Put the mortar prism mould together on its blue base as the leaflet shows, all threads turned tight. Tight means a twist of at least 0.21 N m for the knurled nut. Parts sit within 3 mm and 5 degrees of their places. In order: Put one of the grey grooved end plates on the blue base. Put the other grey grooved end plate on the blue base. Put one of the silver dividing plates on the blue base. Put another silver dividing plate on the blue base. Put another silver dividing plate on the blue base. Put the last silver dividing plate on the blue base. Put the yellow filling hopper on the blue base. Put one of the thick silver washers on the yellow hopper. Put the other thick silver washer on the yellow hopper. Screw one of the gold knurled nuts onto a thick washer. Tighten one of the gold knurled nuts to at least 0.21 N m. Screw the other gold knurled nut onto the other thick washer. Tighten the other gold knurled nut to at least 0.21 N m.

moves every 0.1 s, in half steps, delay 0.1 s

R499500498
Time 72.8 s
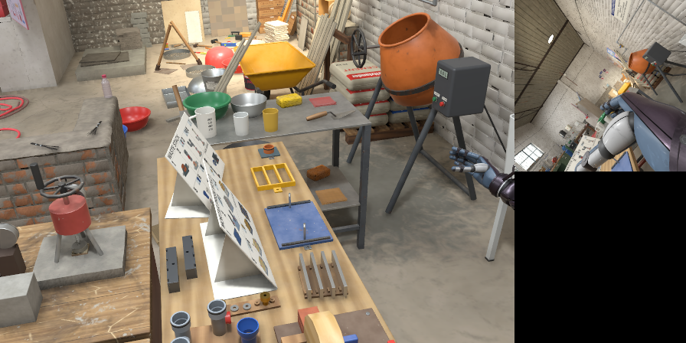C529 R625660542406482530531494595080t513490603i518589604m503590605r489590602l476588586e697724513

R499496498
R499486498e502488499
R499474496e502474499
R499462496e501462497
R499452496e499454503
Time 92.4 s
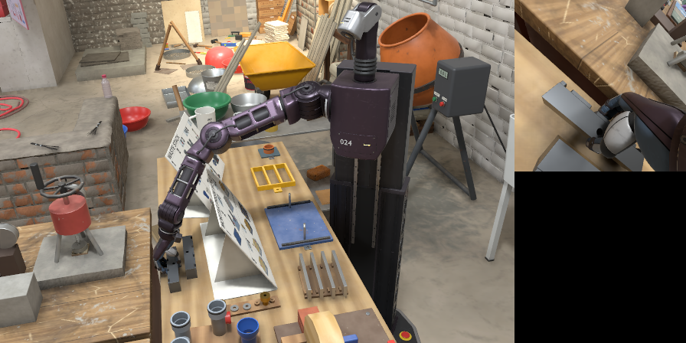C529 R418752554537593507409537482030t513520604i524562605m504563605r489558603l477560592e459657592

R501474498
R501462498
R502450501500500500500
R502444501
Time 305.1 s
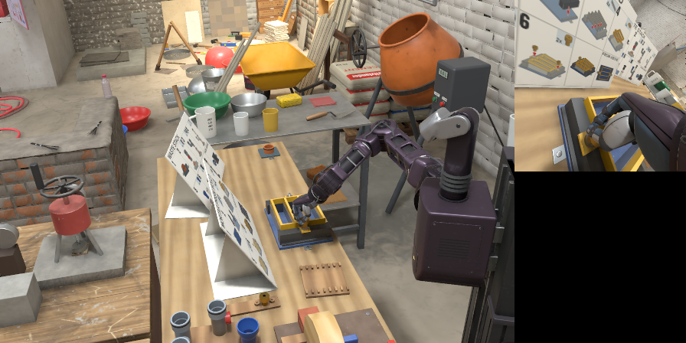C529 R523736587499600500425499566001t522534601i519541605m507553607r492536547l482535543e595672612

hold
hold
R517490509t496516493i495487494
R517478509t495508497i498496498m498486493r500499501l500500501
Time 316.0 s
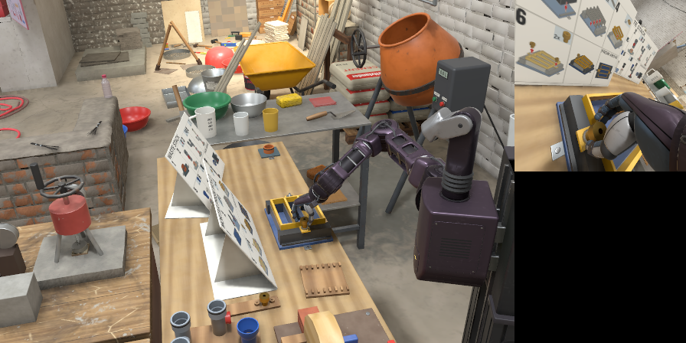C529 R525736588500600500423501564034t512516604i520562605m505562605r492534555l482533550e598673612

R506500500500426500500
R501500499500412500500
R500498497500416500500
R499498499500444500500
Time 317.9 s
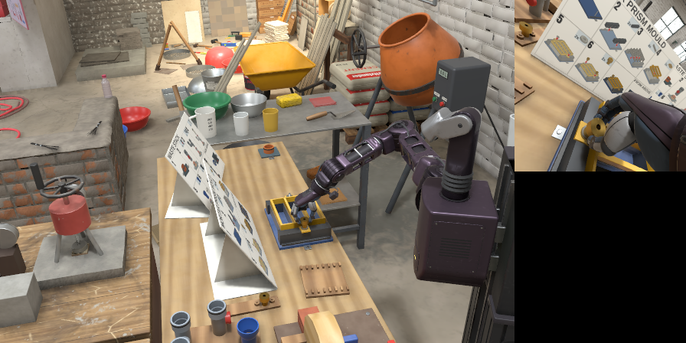C529 R526736589501600500400501502022t513523604i520559605m505557605r492534553l482533548e609675614

R496498493500522503500r500500498
R496500493501530501500m499485494r500500498l500500498e485492498
R497500494500530500500
R497498497500530500500t507526489r500500498l500500498
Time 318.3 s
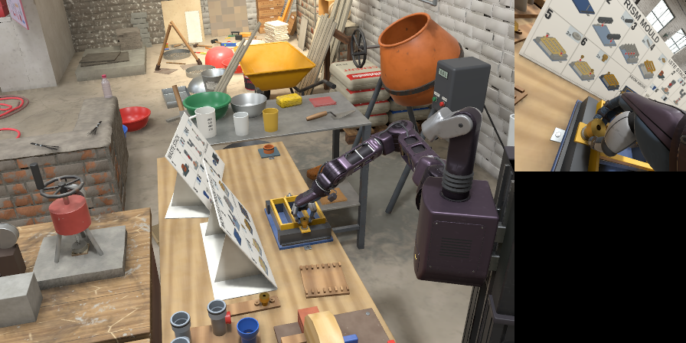C529 R526736589500600500401500515021t510523604i520557605m505556605r492534551l482534546e608674614

R497498497500530500500
R497498497501530501500t510527489i498490497r500501498l500501498
R497498497501530501500
R499498499500530500500t513527490r500501499
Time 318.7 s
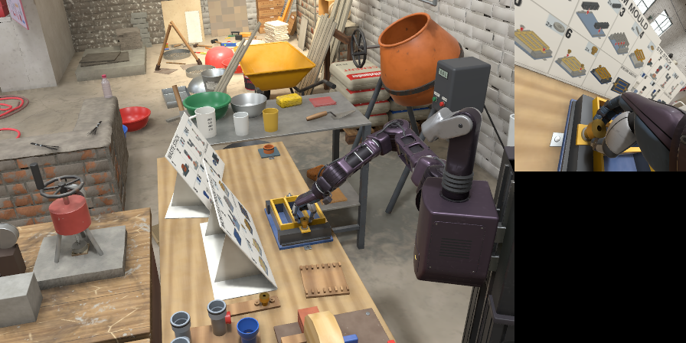C529 R526736589500600500406500534021t506523603i520556604m505556605r492534549l482534544e605674614

R499498499500530500500
R499498499500524500500t515527490i498490497r500501499
R499498496500516500500
R497498494500512500500t516527489i498489497
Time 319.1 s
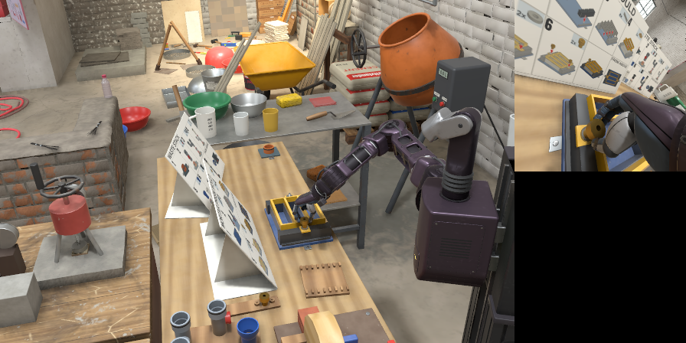C529 R526736589500600500414500551020t506523603i520557604m505555605r492535548l482535543e601674613

R497498494501512501500
R497498494501512501500t518527489
R496498493500512500500
R496498493500518500500
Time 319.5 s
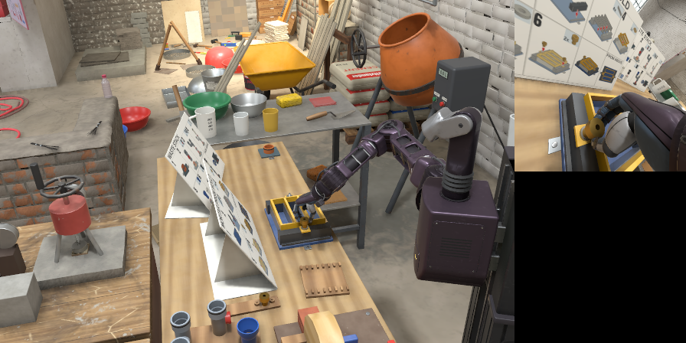C529 R526736589499600501418499557018t507524603i520557605m505553604r492536547l482535543e600674613

R495498491500524500500
R495498494500518500500t518527488i498487496m499489495
R495498494
hold
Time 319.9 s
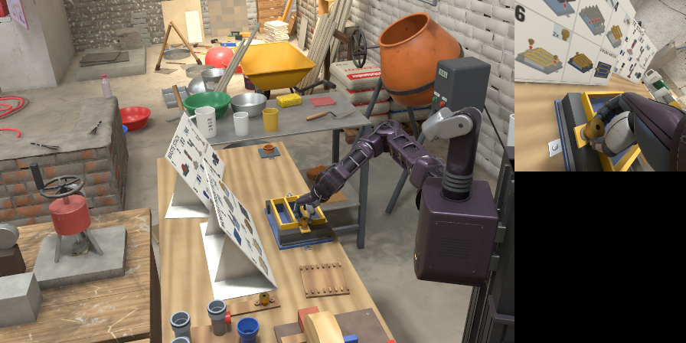C529 R526736589500600501425500566019t509523604i520557605m504554605r492536547l482535543e597674612

hold
R495498494500512500500
R493498495500522500500t516527488m501490496e479494495
R493498495500528500500e471484492
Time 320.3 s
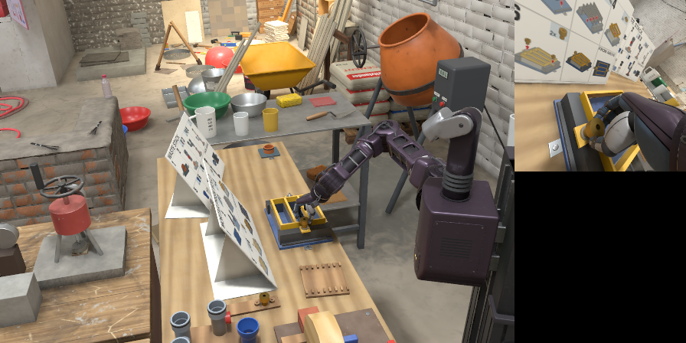C529 R526736589500600500430500571020t510523604i520557605m504554604r492536547l482535543e595673612

R494498497500528500500e468480489
R494500497500530500500e467470487
R494500497501528501500e462462483
R493498495501522501500
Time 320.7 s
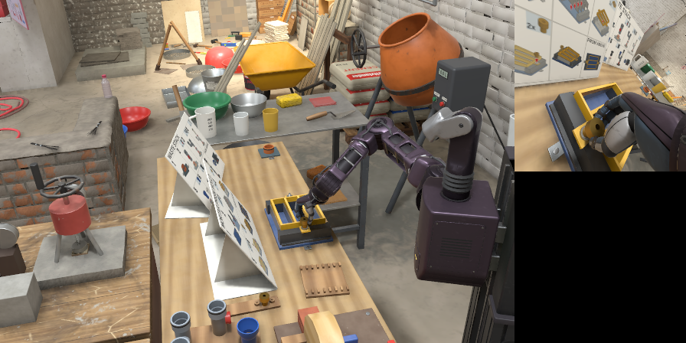C529 R527736589500600500442500582019t510523604i520557605m504553604r492536547l482535543e590670610

R492498494500516500500e479474489
R490498495499512501500e482484489
R490498495499510501500e482486489
R489498494501510501500e485486492
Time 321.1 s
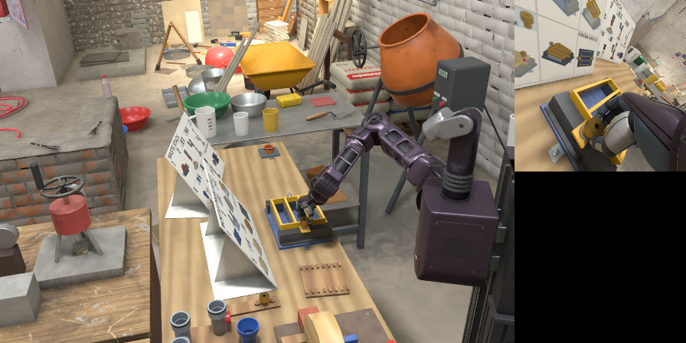C529 R527736589500600500451500587018t510524603i520557605m504551604r492536547l482535543e586665608

R489498494501512501500i498485496m500493497e482486489
R489498494500518500500e475480485
R490498495499524501500e471472480
R490498495501526501500e468470478
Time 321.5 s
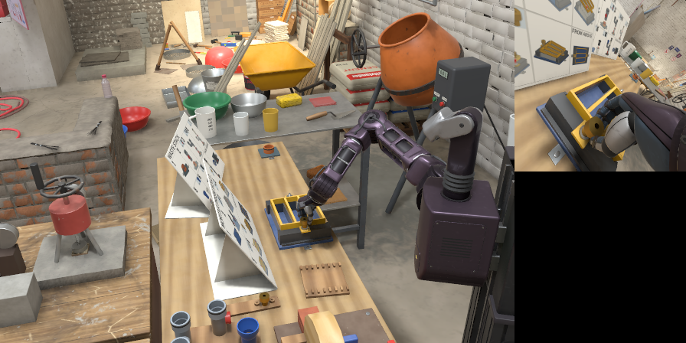C529 R527736589500600500461500592017t508525603i520557605m504551604r492536547l482535543e582660605

R490498495501526501500e473474479
R489496497500518500500i497484494e481482485
hold
hold
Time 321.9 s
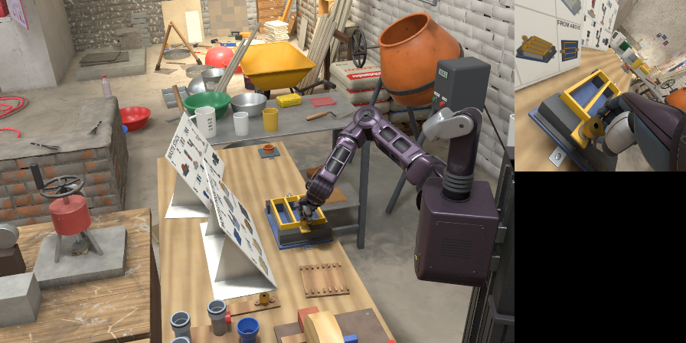C529 R528736589501600500472500596015t508526603i520557605m504549603r492536547l482535543e578657602

R486496494500502503500m500497499
hold
hold
hold
R496500498500500500500
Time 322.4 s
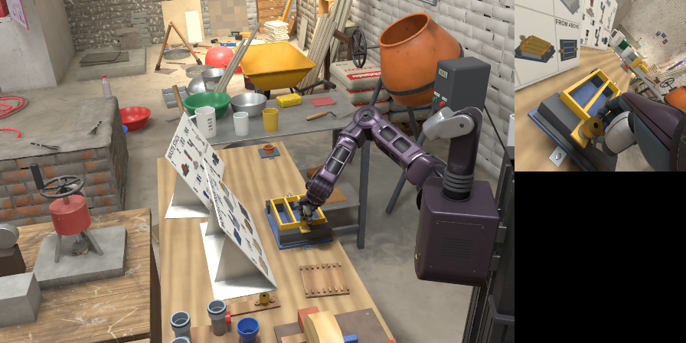C529 R528736589500600500473500596014t508526603i519557605m504549603r492536547l482535543e578657602

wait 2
Rt515522491m501496498
Rt512520492i498485495m500496498
Rt507509497i499493498m500499499
Rt500499500i500501500m500502501
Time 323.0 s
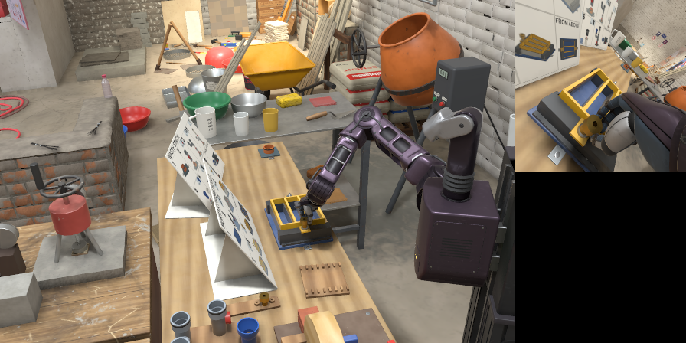C529 R528736589501600500473500596011t510527603i519557605m505545602r492536547l482535543e578657603

R492500497t500498500i500503500m500504501
Rt501496500i500505500m499506501
Rt503492501i500507500m500514502r500499502l500499502
Rt504491501i501504500m501516502r500499505l500499503
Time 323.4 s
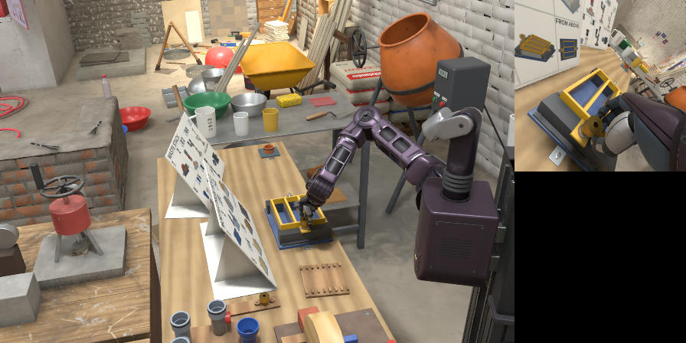C529 R528736589501600500473500596020t509523603i519562605m504550603r492536547l482535543e578657602

Rt504493501i501499500m501514502r500499505l500499502
Rt502498500m501504501r500500502l501499504
Rt500501501r500500502
Rl500500503
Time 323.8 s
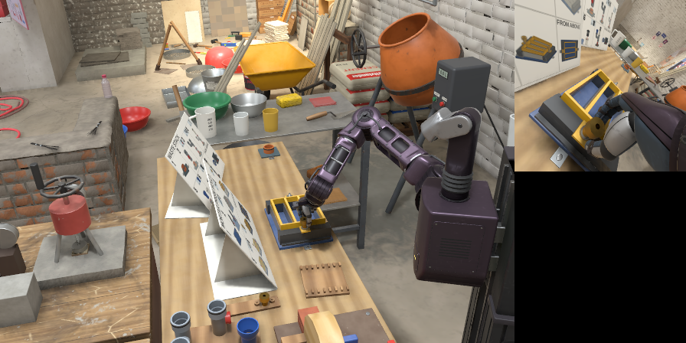C529 R527737589501600500473500596036t513515604i520563605m505565605r492534552l482533546e578657602

Rm500499500
Rr500500502l500500501
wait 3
R501498499
hold
hold
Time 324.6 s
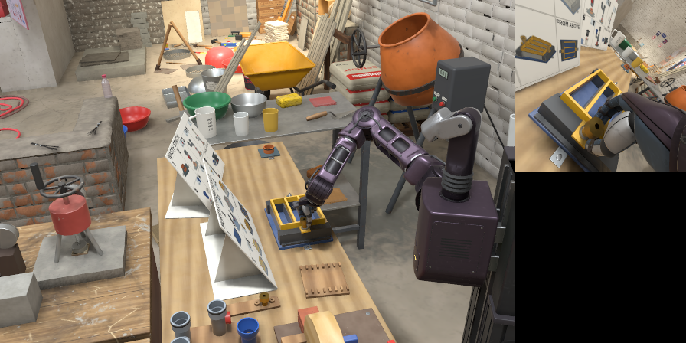C529 R527736589501600500473500596033t512517605i520562605m505563605r492534555l482533550e578657603

R501500499
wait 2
R490496495501492501500
R480494494500478503500
R483496494499444501500
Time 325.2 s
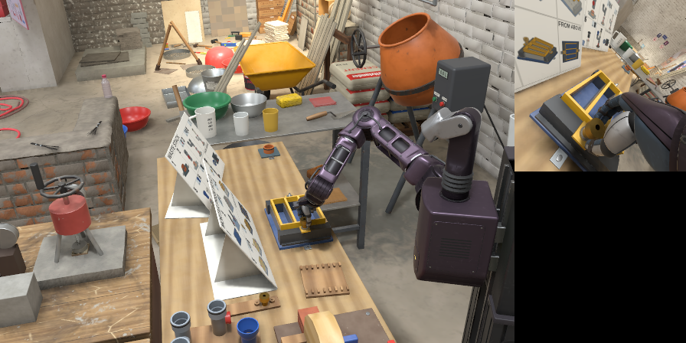C529 R526736589500600501469499595033t512517605i520562605m505563605r492534555l482533550e578657603

R493498495497408500500e586536546
R502500496500388500500e615568557
R501500499499382501500e621582549
R500498500500386503500e609570533
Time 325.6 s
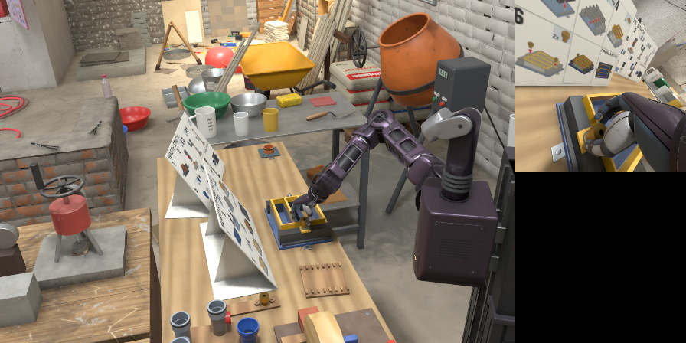C529 R524736588501600499414501551033t513516605i520562605m505563605r492534555l482533550e597667612

R500498500500392503500
R500496500500426503500t499501499
R497496500500466503500
Rt499503499
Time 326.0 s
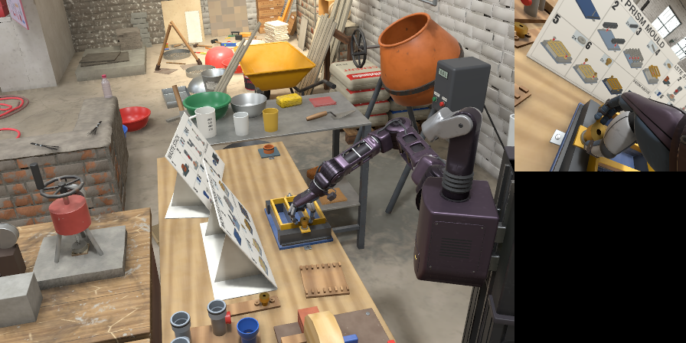C529 R525736588500600500400500503035t513514605i520562605m505563605r492534555l482533550e607672614

R499500499
hold
Rt499501500i500496501m500496501
Rm500496500
Ri500495500m500495500
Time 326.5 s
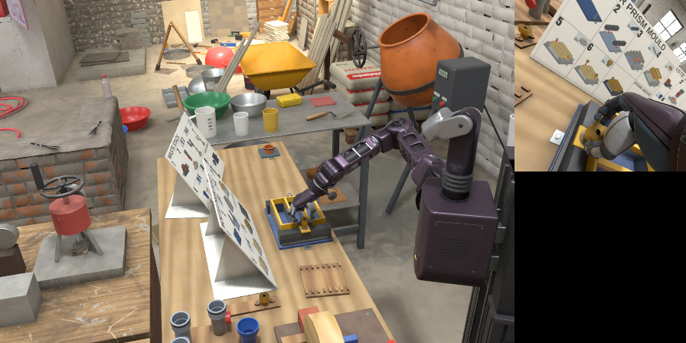C529 R524736588500600499400500502033t513513605i520559606m505560605r492534555l482533550e607672614

Ri500494500m500495500
Ri500494500m500495500
Ri500494500m500495500
Rt500501500i500494500m500495500
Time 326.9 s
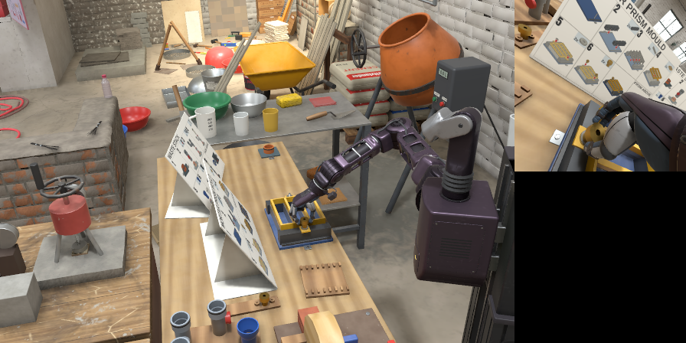C529 R524736588500600499400500502028t513513605i520553606m505554605r492534555l482533550e607672614

Ri500494500m500495500
Ri499499500m500495500
Rt500512498i499495498m500497498
Rt501523495i498490496m500493496r500500498l500500498
Rt503532490i497485493m499488493
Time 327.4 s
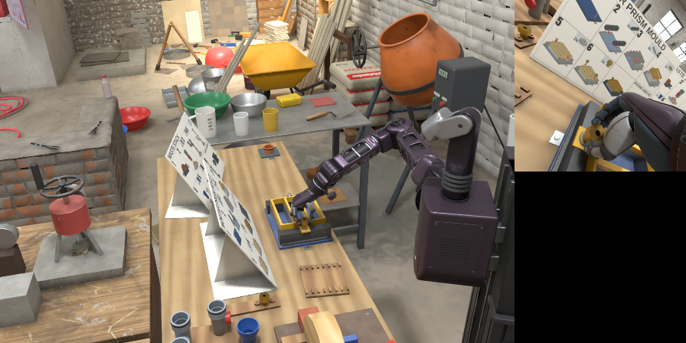C529 R524736588500600499400500502023t512514604i521550606m505551605r492534554l482533549e607672614

R501500499500504500500i497486494r500500498l501500498
R506500500500514500500t503531491i497484494m499486494r500500498l501501498
R508502500501524499500r500500498e508512503
R508502500501528499500t504529491m500485493r500500498l500500498
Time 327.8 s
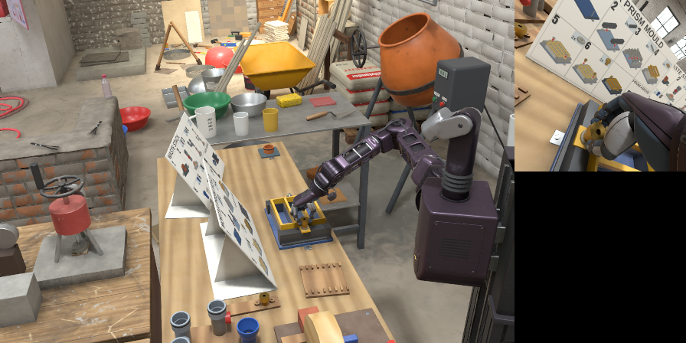C529 R525736588499600499400499507021t511517604i522549606m504551606r492534552l483533547e607673614

R506502500501530499500
R506502500500530500500t506528491i493484493m501483491r500500498l500500498
R506502500500532500500
R504502499500532497500t507527491i494482492r499500498l500501498
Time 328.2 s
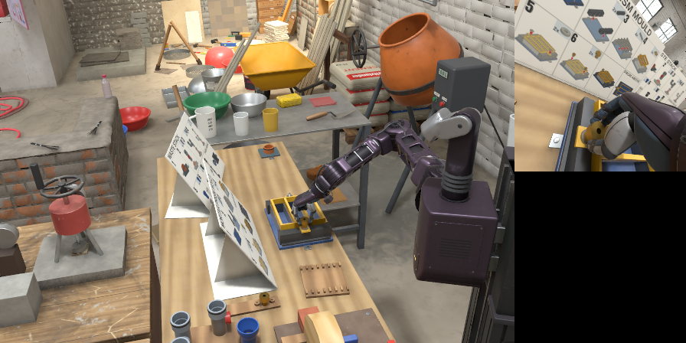C529 R525736589499600500404499529022t510518604i519551606m507553606r492534549l482534544e605674614

R504502499500530497500
R506502497501530499500
R506502497500530500500t509528491r500501499l500501499
R506502497499530499500
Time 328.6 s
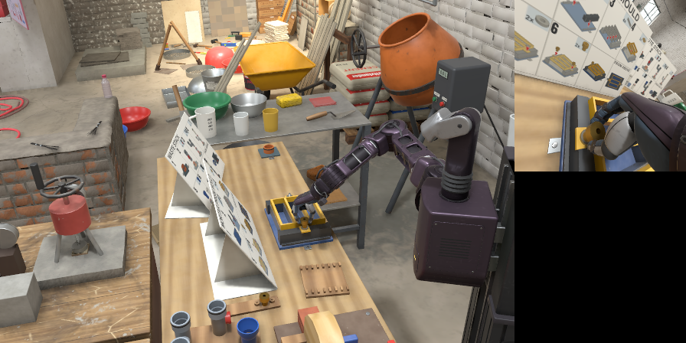C529 R525736589499600500411499546021t508518604i522550606m509553606r491534548l482534543e602674613

R506502497499530499500t512528491m495481490r500501499
R506502497501532499500e473488495
R507502496501528499500t515528491r500501499
hold
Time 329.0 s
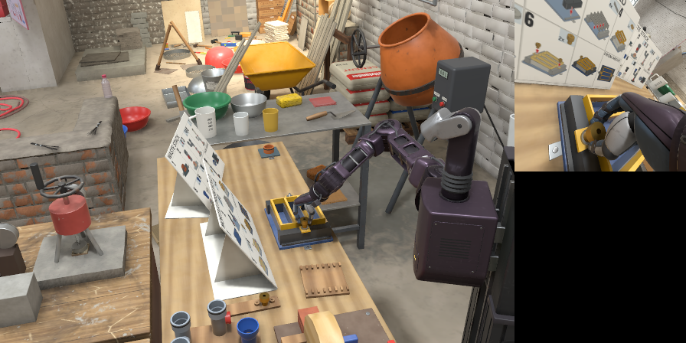C529 R525736589499600500422499563020t507518604i522549606m510553606r491535547l482535543e598673612

Rt516528490m494479489
hold
Rt517529490
R507500499t514525493i495485494m497482491
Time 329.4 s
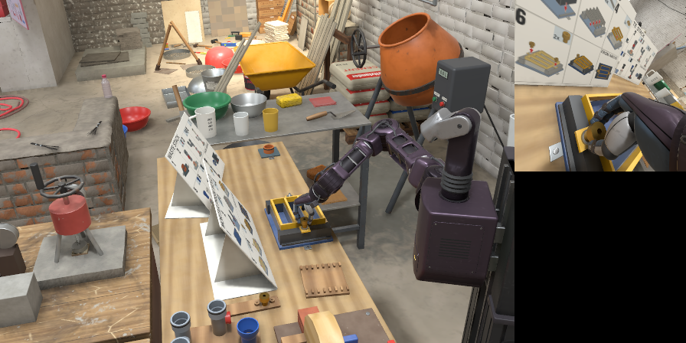C529 R525736589499600500424499566020t509518604i522549606m507553606r492536547l482535542e596672612

R507490499t507510498i497494498m499492497
R506478497t499499500i500501500m500501500
R506468497t499497500i500502500m499502500
R504462499t499495499i500503499m500504499
R503474497t501489499i499516498m500513498r500499503l500499503
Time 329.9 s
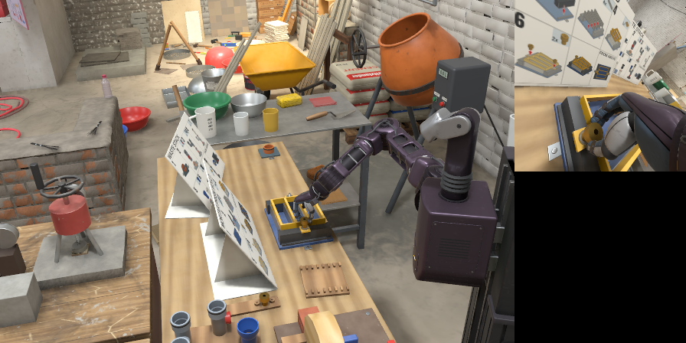C529 R525733589500600500425500566025t509516604i523553607m508556607r492536547l482535542e597671612

Rt503494500m498513499
Rt503498501i498511500m498508500r500499506l500498505
Rt502502501i498503500m498502500r500500504l500500503
Ri498500500m499499500r500500502l500500502
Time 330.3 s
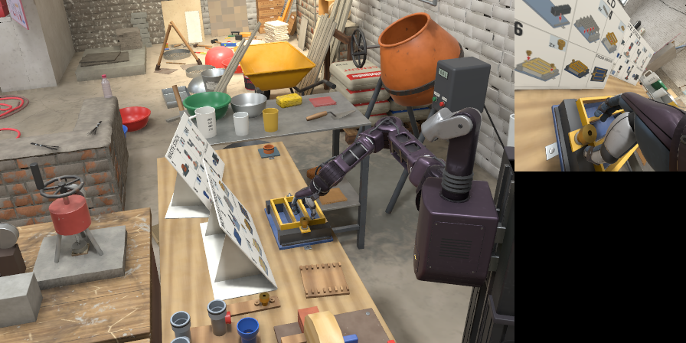C529 R526730589500600500425500566046t511509604i522568605m507568605r492535550l482534546e598670612

Rt501501500r500500502l500500501
Rl500500501
hold
Rr500500501l501500501
R500504497
R500516497r500499501
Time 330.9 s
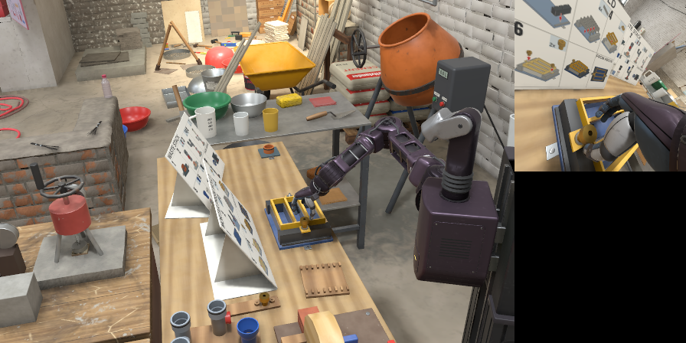C529 R526730589500600500425500566044t512511604i520568605m506568605r492535555l482534549e597670612

R500528497500498500500
R500530497l500499501
R500524497
R500512497
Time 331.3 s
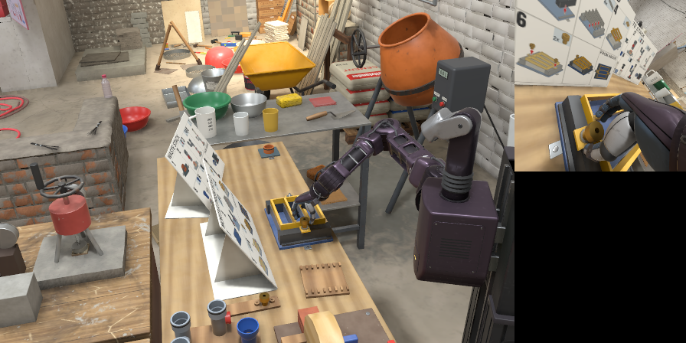C529 R526735588500600500425500566044t512511604i520568605m506568605r492534555l482533550e596672612

hold
hold
R501498499500492500500t500504500i500496500m499496500
R501498501500480500500t500505500i500495500m499495500
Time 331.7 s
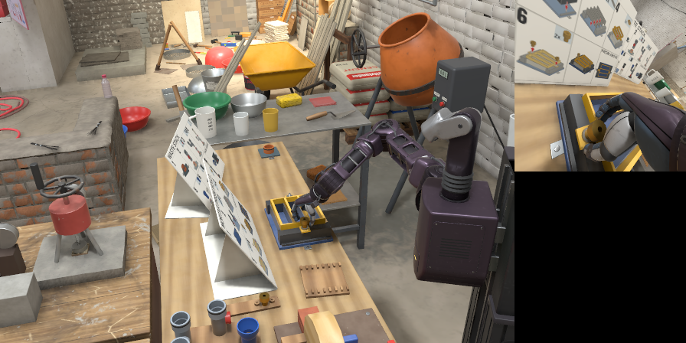C529 R526736588500600500423500564043t512511604i520567605m506567605r492534555l482533550e597673612

R501498501500454500500t500505500i500495500
R501498499500428500500t501504500i500498500e553502508
R500498497500412500500t501513498i499494499m500494498r500500498l500501498
R500498497499414501500t500505499i499497500m500497499r500501500l501500500
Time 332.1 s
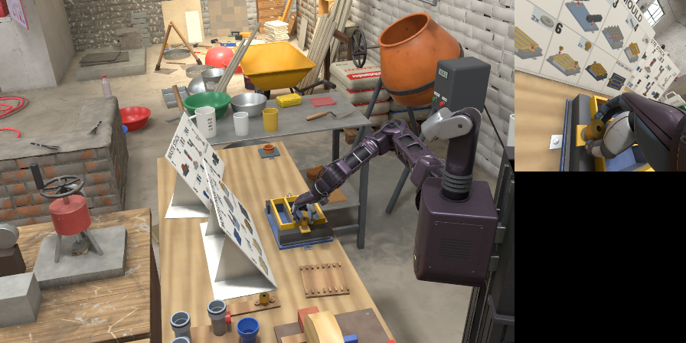C529 R526736589501600500406501534033t513517604i520562605m505563605r492534555l482533550e603673613

R499500499500444503500t500497500i500501500m500501500r500500501l500500501
R499498499501476501500r500500501
Rt499496501
R500500497500500500500t499499500
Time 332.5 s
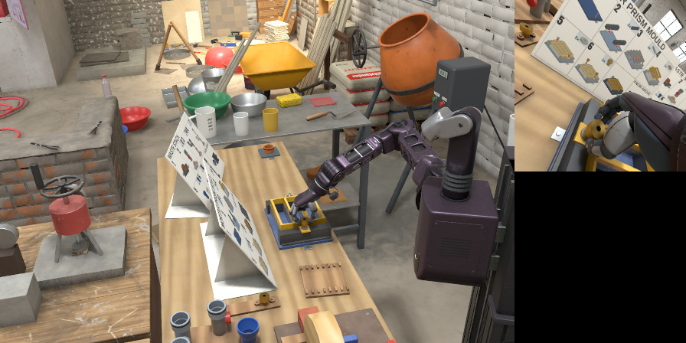C529 R526736589500600500400500501032t513517604i520562605m505562605r492534556l482533550e609674614

hold
Rt500501500
Rt500505500i500496500m500496500
hold
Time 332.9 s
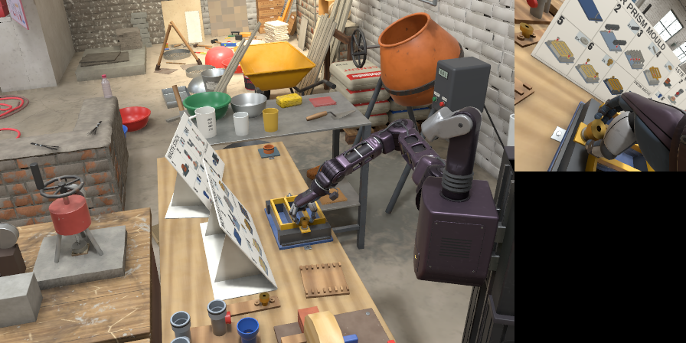C529 R526736589500600500400500502031t513517604i520561605m505561605r492534556l482533550e609674614

R500498497t500504500i500496500m500496500
Rt500499500i500496500m500496500
Ri500496500m500496500
Ri500501500m500495500
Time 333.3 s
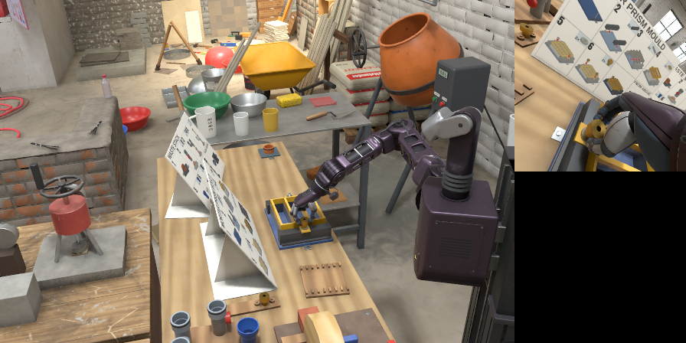C529 R526736589500600500400500502026t512518604i520557605m505557605r492534556l482533550e609674614

Rt501511498i499496499m500497499r500500499l501500499
Rt502522494i499491497m500492496r500500497l501500498
Rm500492496
Rt502519495l501500498
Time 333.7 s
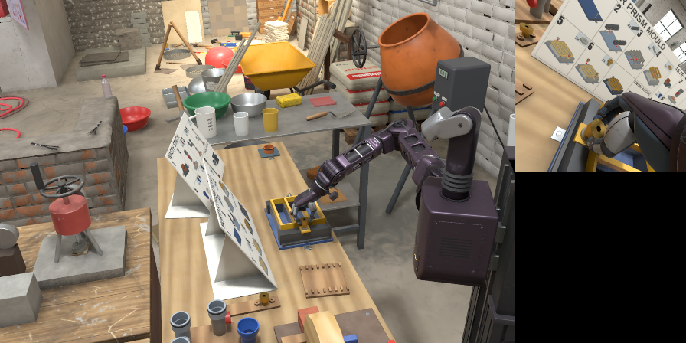C529 R526736589500600500400500502023t512521604i520557605m505556605r492534554l482533549e609674614

R500498497500506500500i498490498m500491497r500500498l501500498
R500498497500516500500r500500498
R500498497500526500500r500500498l500500498
R499500499500530500500
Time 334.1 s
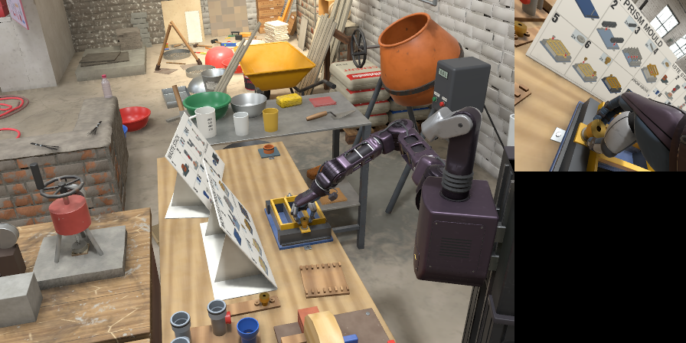C529 R526736589500600500400500508022t511521604i520556605m505556605r492534551l483533547e609674614

R499500499500530500500t504520494i499490497m499489496r500500498l500500498
R500500500500530500500t506524492i499489496m499488495r500500498
R500500500501530499500t508526491i498489496m499487494r500501498l500501498
R500498500501530499500t510528490i498489496m499486494
